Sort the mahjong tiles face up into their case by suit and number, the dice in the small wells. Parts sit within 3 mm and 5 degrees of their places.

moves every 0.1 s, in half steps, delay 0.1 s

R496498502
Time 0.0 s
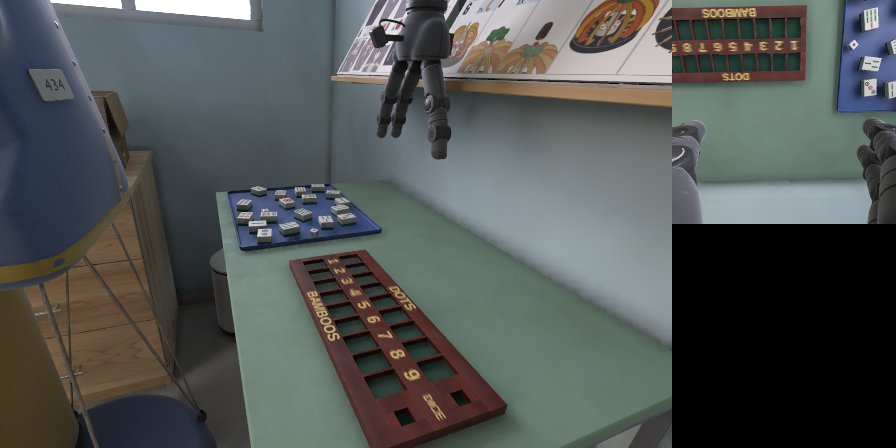C523 R532520397499600500474500597152t500408677i515590678m485590678e501404296

hold
R498498501e506502499
R498498501e509496500
Re512492500
R496500502e514492501
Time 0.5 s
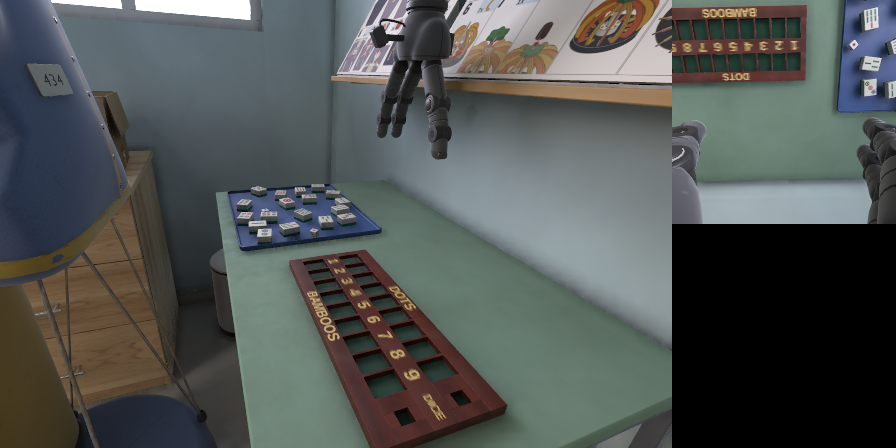C523 R532520397499600500474500597152t500408677i515590678m485590678e501403296

Re514490501
Re516486500
Re517484502
Re517484502
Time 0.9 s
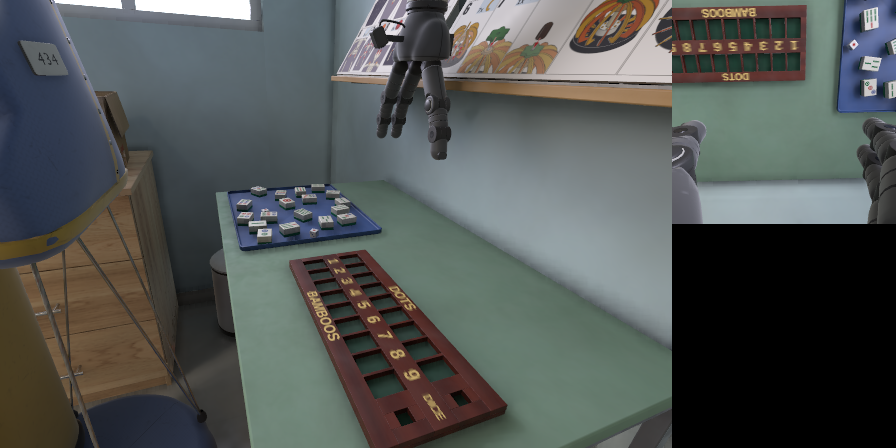C523 R532520397499600500474500597152t500408677i515590678m485590678e505399297

Re517486502
Re517486502
Re517486502
Re514488501
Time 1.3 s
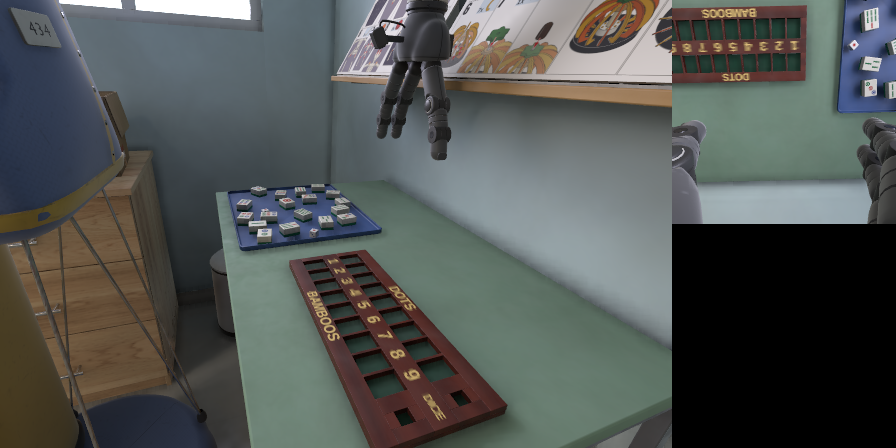C523 R532521397499600500474500597152t500408677i515590678m485590678e507396298

R496496502e512490500
Re509494500
R498494501e506496499
Re505500497
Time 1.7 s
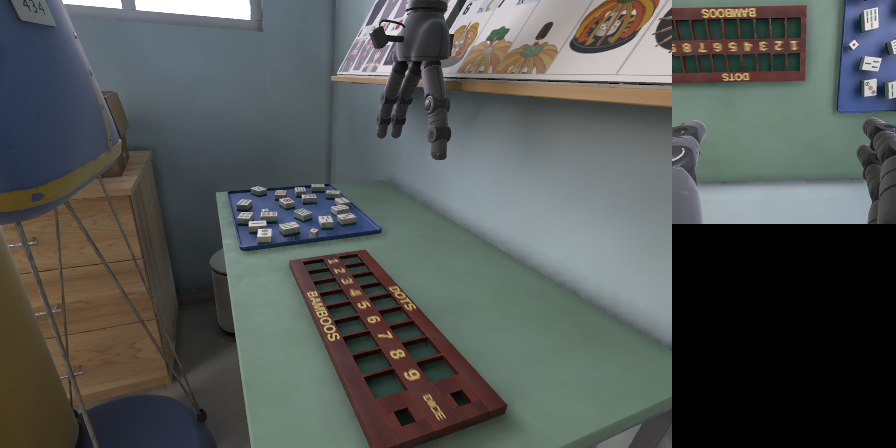C523 R532520397499600500474500597152t500408677i515590678m485590678e509392299

hold
hold
hold
hold
R478500498500496500500t500506500i500494500m500494500
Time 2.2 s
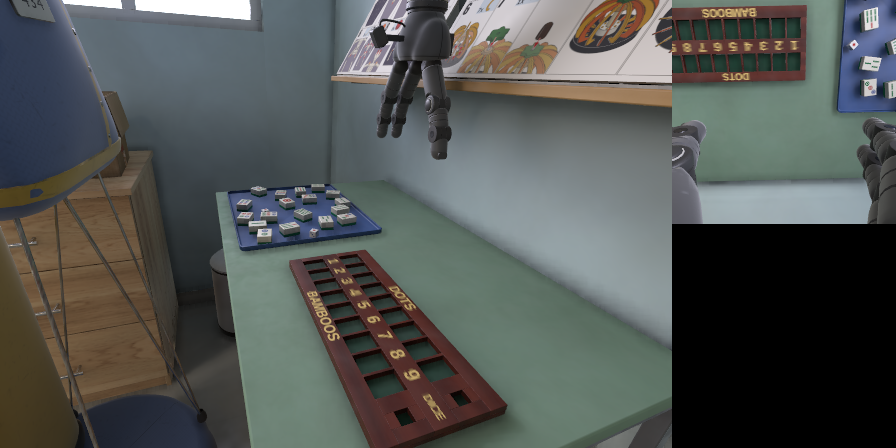C523 R532520397499600500474500597152t500408677i515590678m485590678e510392298

R454504495500494500500t500512500i500488500m500488500
R430514502499490498500t500511500i500489500m500489500
R417524515500486500500t500510499i500490499m500490499e508504514
R419534535500484500500t500507499i500490499m500490499
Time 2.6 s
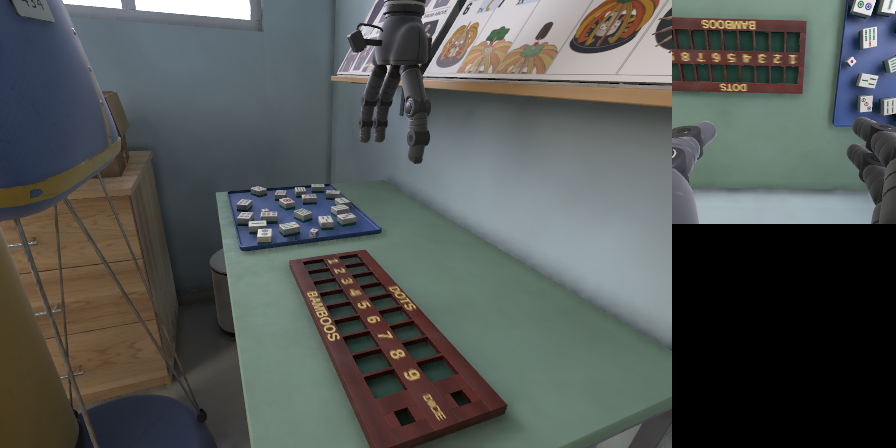C523 R521523397500600500468500595136t500420677i515578679m485578679e510392297

R430538547500484500500t500506500i500489500m500489500
R448540560500484500500t500506500i500488500m500488500
R465538565501486502500t500507500i500488500m500488500e523522572
R467540566501486502500t500508500i500488500m500488500
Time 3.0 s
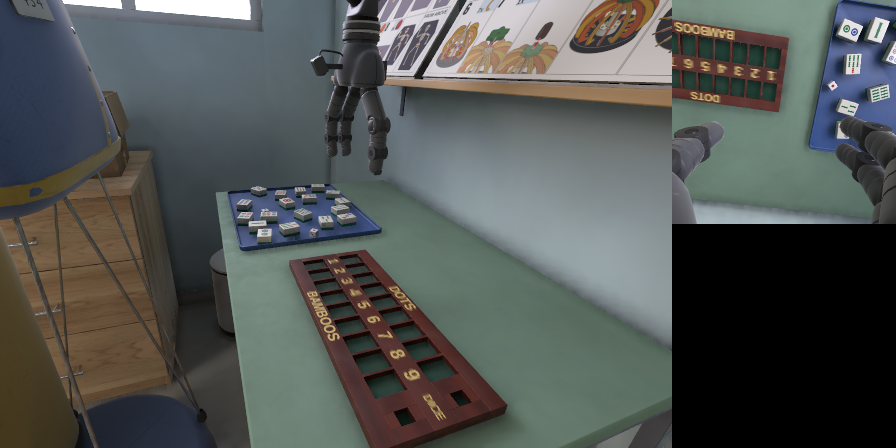C523 R508531407500600500458500591114t500428677i515565678m485565678e514395309

R462538564500486500500t500508500i500488500m500488500
R459538563502486499500t500508500i500488500m500488500
R457538562502484499500t500509500i500488500m500488500e513526575
R456540561500484500500t500509500i500488500m500488500e512526576
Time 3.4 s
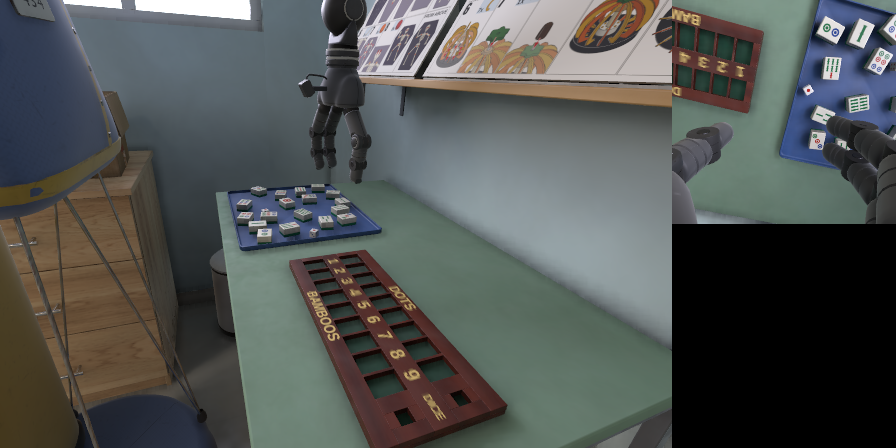C523 R501540421500600499448500586090t500438677i515550678m485550678e518399327

R457540562502486499500t500510500i500488500m500488500e509530579
R457540562502486499500t500509500i500495500m500495500
R456538561502486499500t500511500i500495500m500495500
R454540562500484500500t500512500i500497500m500497500
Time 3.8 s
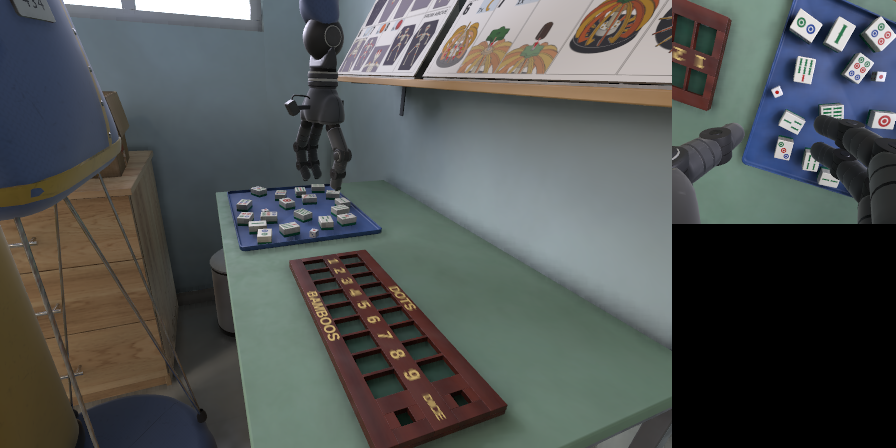C523 R492549434500600499439501579068t500449677i515539678m485539678e520404345

R456542561500484500500t500512500e501534577
R461560553502488499500t500504499i500495499m500495499e502546574
R468574545502490499500t500502500i500499500m500499500e506558565
R476560531502492499500t500505499i500496499m500496499
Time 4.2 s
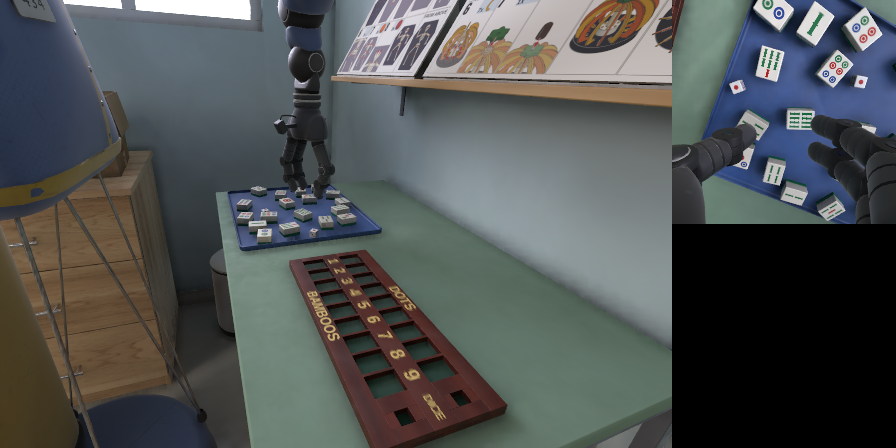C523 R484561446500600499432501573053t500460676i515535678m485535678e520412362

R485532519502496499500t500512498i500493499m500493499
R491508509502498499500t500501500i500499500m500499500
R495500503t500498501i500503501m500503501
hold
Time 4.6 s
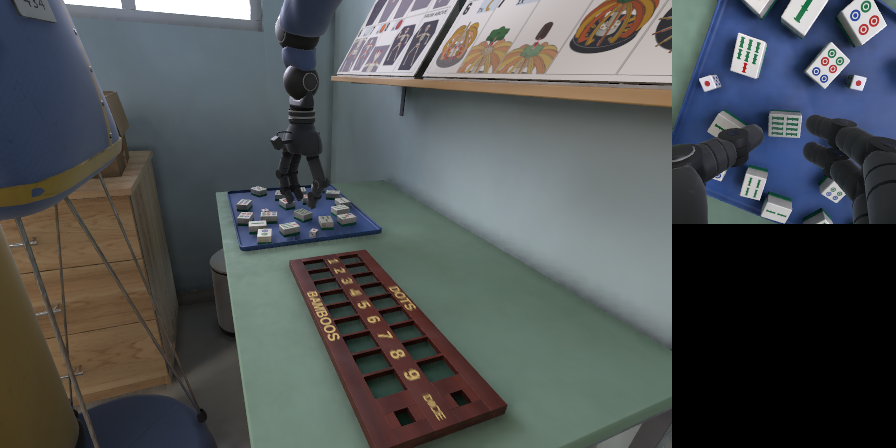C523 R481568449501600500429501571043t500466676i515532677m485532677e520419370

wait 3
R496498502
hold
R496496502
hold
hold
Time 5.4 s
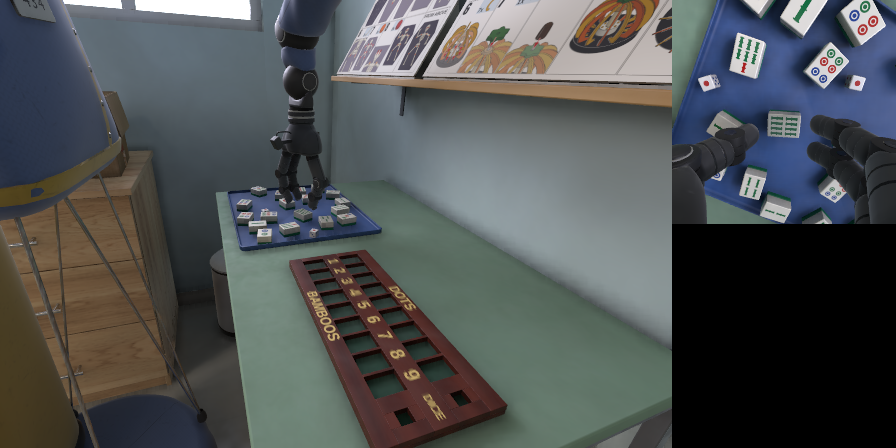C523 R481567450501600500429500571050t500463677i515536678m485536678e520419370

hold
R497516499
R499530498
R500524500
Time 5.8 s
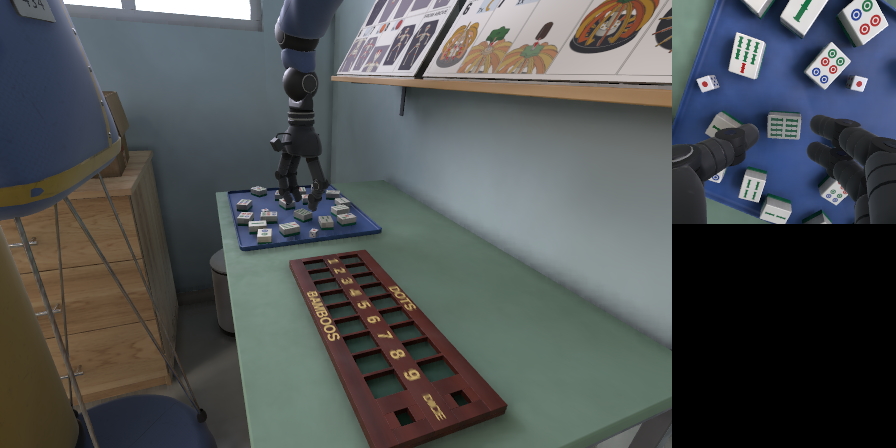C523 R481570449501600500429500571050t500463677i515536678m485536678e520420370

R499506503500500500500
hold
hold
R498510501t500504500i500496500m500496500
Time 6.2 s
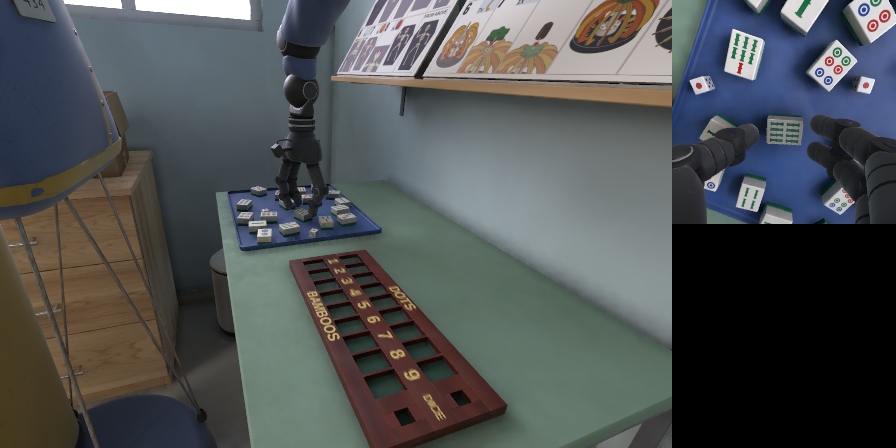C523 R481572449500600500429500571050t500463677i515536678m485536678e521423371

R498520501t500505500i500495500m500495500
R498518501t500505500i500495500m500495500e504514503
R498508501t500505500i500495500m500495500e501506502
Rt500505500i500495500m500495500e499502503
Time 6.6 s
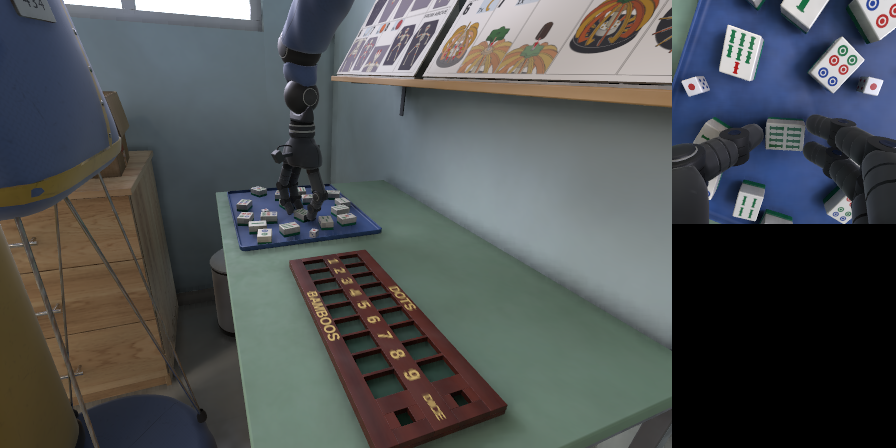C523 R482575449500600500429500571039t500468677i515530678m485530678e521425372

Rt500505500i500495500m500495500
Rt500502499i500499499m500499499
Rt500505498i500497499m500497499
R498488501t500506498i500496499m500496499
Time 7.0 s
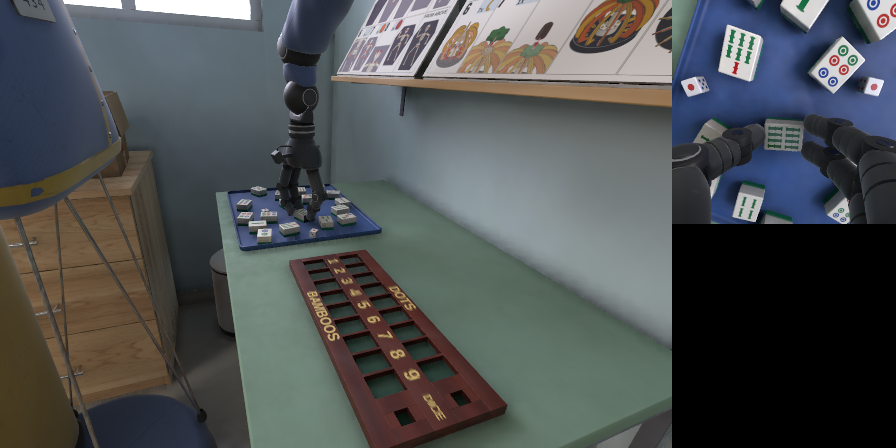C523 R481575449500600500429500571037t500470677i515529678m485529678e521425372

R498476501
R500464496i500495499m500495499
R501458486500496500500
R507460467500490500500
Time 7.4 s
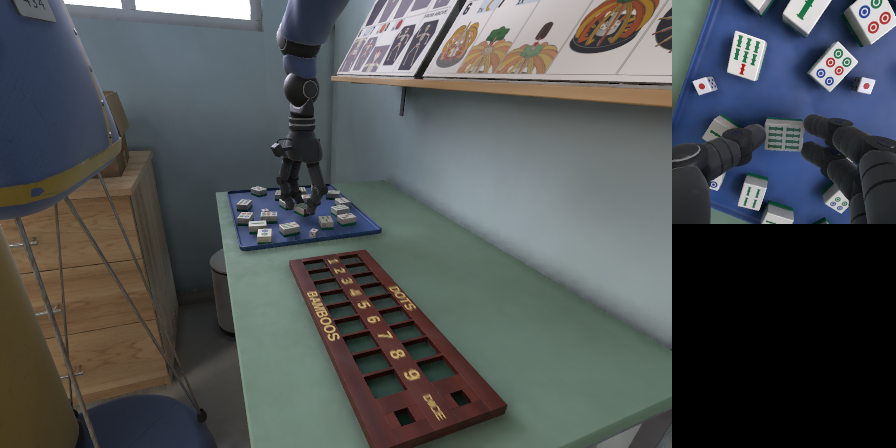C523 R482570448500600500429500571036t500470676i515529678m485529678e521422370

R513468448498486501500e505468443
R519478426498480501500e506470428
R523484412500476500500e509474411
R525492400500472500500e508482402
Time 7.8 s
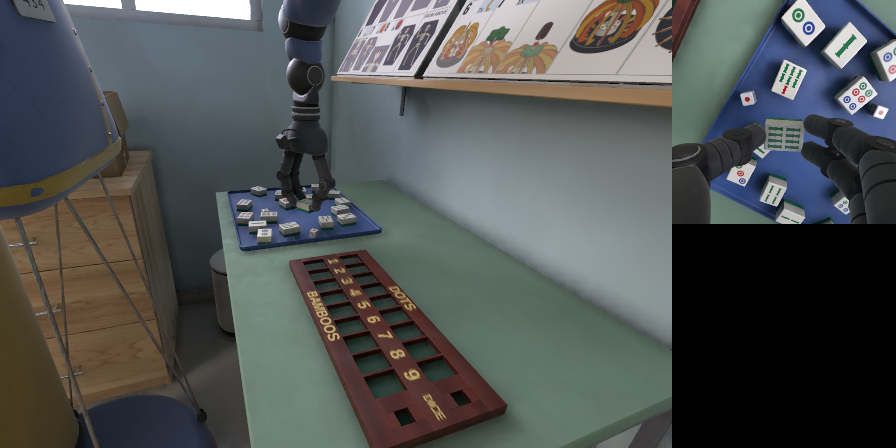C523 R485564435500600500421500561036t500470676i515529678m485529678e522415358

R527494394498470501500e507484396
R526498393498470501500e503488393
R527498394497470499500e502492390
R529498393499470498500e494494389
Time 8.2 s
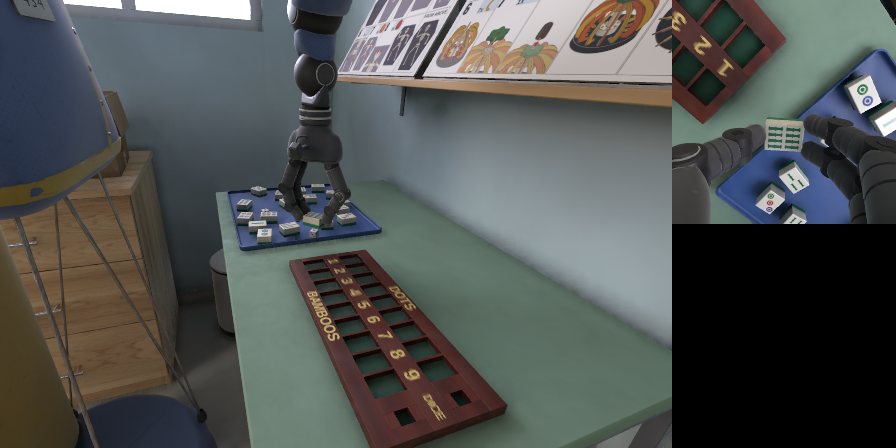C523 R491564413500600500409499542036t500470676i515529678m485529678e523411336

R526496393499472498500e490492385
R526496393498472501500e484494383
R529496393498470501500e478496384
R528498392497470499500e474498382
